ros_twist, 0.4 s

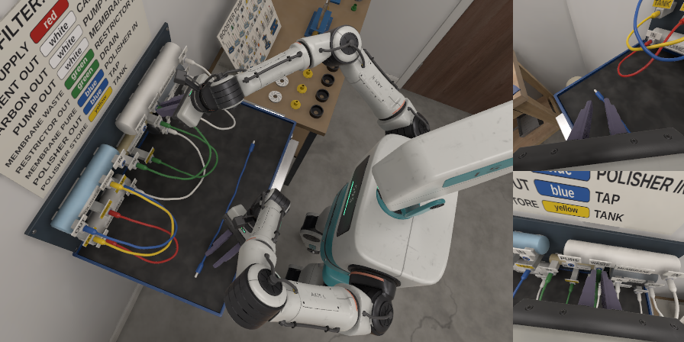R 683 -51 224, 70 1 -71, 1 -100 0, 12. L 411 240 50, 38 60 -70, 85 -53 1, 28. Base. Camera 343 350 1030, 5 -38 -92, -93 -36 10

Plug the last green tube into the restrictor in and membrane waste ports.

right_twist: {linear: {x: -0.010, y: 0.004, z: 0.000}, angular: {x: -0.01, y: 0.04, z: -0.01}}
right_gripper: {position: 0.000}
left_twist: {linear: {x: 0.000, y: 0.000, z: 0.000}, angular: {x: 0.00, y: 0.00, z: 0.00}}
left_gripper: {position: 0.029}
cmd_vel: {linear: {x: 0.001, y: 0.000}, angular: {z: 0.001}}
